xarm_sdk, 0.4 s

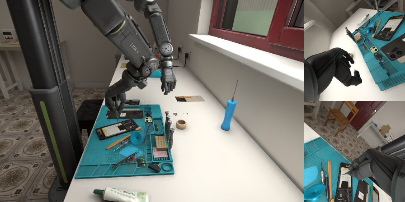R 237 -277 875, -2 5 -100, -100 0 2, 1, tips 12 30 105, 19 40 105, 5 47 106, -8 35 52, -18 33 47. L 434 -70 845, -6 0 -100, -13 99 1, 14, tips 14 -21 91, 14 -59 92, 5 -37 63, -8 -33 55, -18 -33 50. Base. Camera 324 -808 1180, 6 89 -45, 100 -6 2
right.set_servo_cartesian([236.9, -277.4, 875.0, 178.9, 2.6, -90.1])
right.set_gripper_position(10)
right.move_thumb(12.2, 29.7, 104.6)
right.move_index(19.0, 39.5, 104.7)
right.move_middle(5.1, 47.1, 105.8)
right.move_ring(-8.3, 34.7, 51.6)
right.move_little(-18.3, 33.3, 46.6)
left.set_servo_cartesian([434.3, -70.3, 845.3, 179.6, -3.2, -172.7])
left.set_gripper_position(152)
left.move_thumb(14.0, -20.6, 90.6)
left.move_index(14.2, -58.5, 91.8)
left.move_middle(5.4, -36.7, 62.5)
left.move_ring(-8.0, -33.4, 55.4)
left.move_little(-18.1, -32.8, 49.7)
base.move(0.0, 0.0, 0.0)

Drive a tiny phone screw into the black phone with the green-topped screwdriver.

right.set_servo_cartesian([291.8, -232.2, 857.7, 179.0, 2.6, -90.1])
right.set_gripper_position(0)
right.move_thumb(11.2, 33.1, 103.6)
right.move_index(18.9, 39.1, 104.7)
right.move_middle(5.6, 44.2, 104.9)
right.move_ring(-8.3, 34.8, 51.6)
right.move_little(-18.1, 33.3, 46.5)
left.set_servo_cartesian([434.2, -70.3, 845.4, 179.7, -3.3, -172.7])
left.set_gripper_position(150)
left.move_thumb(14.0, -20.4, 90.6)
left.move_index(13.6, -57.9, 92.0)
left.move_middle(5.4, -36.7, 62.6)
left.move_ring(-8.1, -33.5, 54.9)
left.move_little(-17.8, -32.3, 49.9)
base.move(-0.1, -0.1, 0.0)
